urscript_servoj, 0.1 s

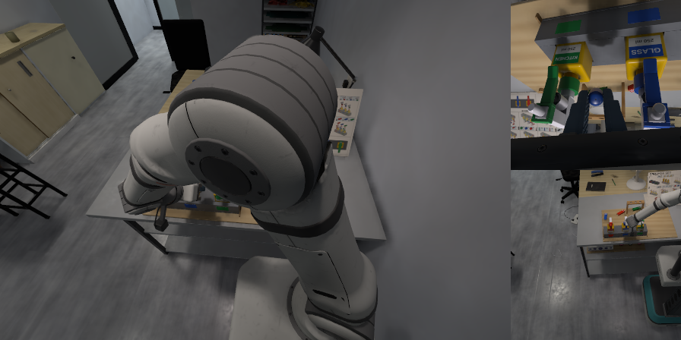R joints -73 21 120 -53 54 -64, 329 375 961, 61 -20 -76, 15 98 -14, 16. Torso joints 463. Base. Camera -1 158 1489, 62 7 -78, 11 -99 0
servoj([-1.2661, 0.3610, 2.0955, -0.9230, 0.9436, -1.1146])
rq_move(218)
set_torso([0.463])
set_base([0.000, 0.000, 0.0000])

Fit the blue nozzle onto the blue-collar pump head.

servoj([-1.4913, 0.4355, 2.1715, -1.2396, 1.1590, -0.6786])
rq_move(254)
